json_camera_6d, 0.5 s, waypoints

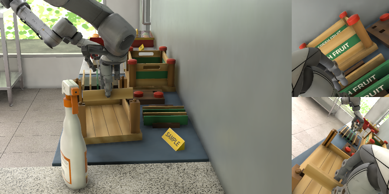R -115 -17 1180, -3 92 39, -20 -39 90, 2, tips 17 41 134, 26 60 135, 6 59 135, -11 47 60. L -220 -132 1769, 16 93 34, -98 20 -7, 13, tips 16 -36 135, 26 -65 135, 7 -65 135, -11 -44 71. Base. Camera 1336, 1 -94 -33
{"right": {"position": [-0.115, -0.017, 1.180], "rotation": [-0.979, 0.055, -0.198, -0.204, -0.391, 0.898], "gripper": 0.002, "thumb": [0.017, 0.041, 0.134], "index": [0.026, 0.060, 0.135], "middle": [0.006, 0.059, 0.135], "ring": [-0.011, 0.047, 0.060]}, "left": {"position": [-0.220, -0.132, 1.769], "rotation": [0.136, 0.323, -0.937, -0.978, 0.196, -0.074], "gripper": 0.013, "thumb": [0.016, -0.036, 0.135], "index": [0.026, -0.065, 0.135], "middle": [0.007, -0.065, 0.135], "ring": [-0.011, -0.044, 0.071]}, "base": [0.000, 0.000, 0.000]}

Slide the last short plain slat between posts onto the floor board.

{"right": {"position": [-0.118, -0.013, 1.183], "rotation": [-0.970, -0.011, -0.241, -0.220, -0.374, 0.901], "gripper": 0.000, "thumb": [0.017, 0.058, 0.128], "index": [0.024, 0.052, 0.132], "middle": [0.006, 0.051, 0.131], "ring": [-0.011, 0.046, 0.060]}, "left": {"position": [-0.220, -0.132, 1.769], "rotation": [0.136, 0.322, -0.937, -0.978, 0.196, -0.075], "gripper": 0.013, "thumb": [0.017, -0.036, 0.135], "index": [0.026, -0.065, 0.136], "middle": [0.007, -0.064, 0.135], "ring": [-0.011, -0.044, 0.071]}, "base": [0.000, 0.000, -0.001]}
